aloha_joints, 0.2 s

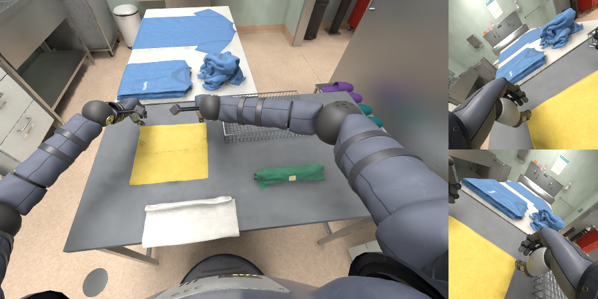R joints 73 13 -93 76 27 -56 82, 667 31 915, 21 12 -97, 97 7 22, 17, tips 15 31 124, 21 63 125, 4 62 126, -13 63 121, -28 65 109. L joints 44 42 -47 86 36 -49 36, 673 254 915, 21 -11 -97, -98 4 -21, 16, tips 15 -31 125, 21 -62 125, 4 -63 125, -13 -63 122, -27 -65 109. Torso joints 739. Base. Head -6 54. Camera 120 -7 1441, 58 -6 -81, -10 -99 0
[0.764, 0.729, -0.816, 1.500, 0.620, -0.861, 0.624, 0.17, 0.015, -0.031, 0.125, 0.021, -0.062, 0.125, 0.004, -0.063, 0.125, -0.013, -0.063, 0.122, -0.027, -0.065, 0.109, 1.266, 0.230, -1.621, 1.328, 0.464, -0.982, 1.430, 0.17, 0.015, 0.031, 0.124, 0.021, 0.063, 0.125, 0.004, 0.062, 0.126, -0.013, 0.063, 0.121, -0.028, 0.065, 0.109, 0.739, 0.000, 0.000, 0.000, -0.102, 0.948]

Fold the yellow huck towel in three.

[0.767, 0.729, -0.817, 1.500, 0.626, -0.869, 0.621, 0.19, 0.015, -0.029, 0.125, 0.021, -0.065, 0.125, 0.004, -0.065, 0.125, -0.013, -0.066, 0.122, -0.027, -0.067, 0.109, 1.266, 0.232, -1.620, 1.331, 0.467, -0.983, 1.429, 0.19, 0.015, 0.028, 0.124, 0.021, 0.065, 0.125, 0.004, 0.065, 0.126, -0.013, 0.065, 0.121, -0.028, 0.068, 0.109, 0.739, 0.000, 0.000, 0.000, -0.105, 0.947]
